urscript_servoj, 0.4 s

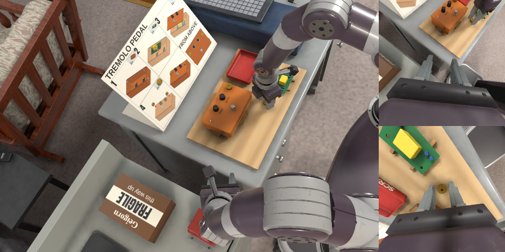R joints -2 24 36 98 0 22 -56, 417 -178 786, 0 0 -100, -84 54 0, 34. L joints 23 8 25 123 72 45 33, 395 168 926, 34 -59 -73, -87 -49 -1, 44. Torso joints 631. Base. Camera 186 362 1827, 37 -29 -88, -86 -48 -19
servoj([-0.0290, 0.4263, 0.6267, 1.7019, -0.0018, 0.3836, -0.9702]) # right
rq_move(162) # right
servoj([0.4033, 0.1443, 0.4387, 2.1470, 1.2622, 0.7866, 0.5758]) # left
rq_move(136) # left
set_torso([0.631])
set_base([0.000, 0.000, 0.0000])

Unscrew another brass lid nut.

servoj([-0.0303, 0.3352, 0.5828, 1.7442, -0.0030, 0.4766, -0.7847]) # right
set_base([0.000, 0.000, -0.0001])
